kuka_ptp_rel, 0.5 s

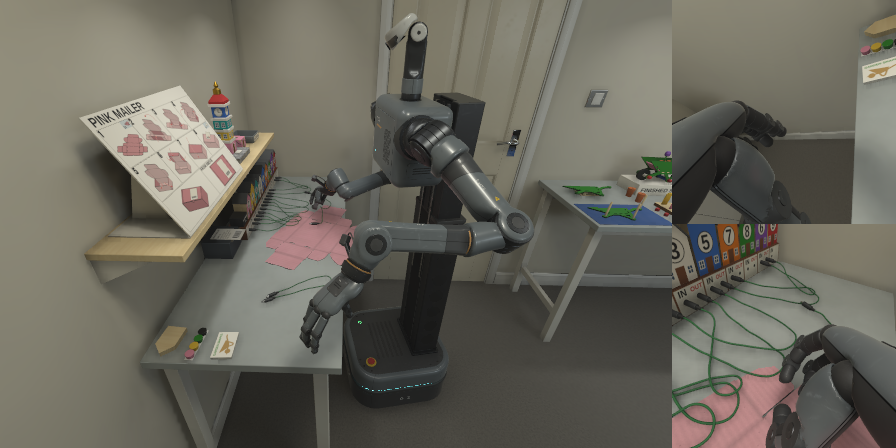R joints -32 20 -31 124 -40 -85 134, 354 -278 58, 47 4 -88, -5 -100 -8, 11, tips 17 27 108, 26 66 110, 6 44 75, -13 40 67. L joints -36 49 23 127 35 -65 37, 385 524 175, 0 0 -100, -88 -47 0, 96, tips 17 13 122, 29 -106 123, 6 -107 125, -18 -107 121. Torso joints 736. Base. Camera 446 1035 743, -13 -85 -51, -99 15 0

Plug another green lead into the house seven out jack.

R: PTP_REL {A1 -3.84, A2 -0.15, A3 -11.56, A4 -1.67, A5 -10.33, A6 0.25, A7 5.14}
R: GRIP(11.0)
L: PTP_REL {A1 0.01, A2 0.05, A3 0.06, A4 0.07, A5 0.05, A6 -0.10, A7 0.03}
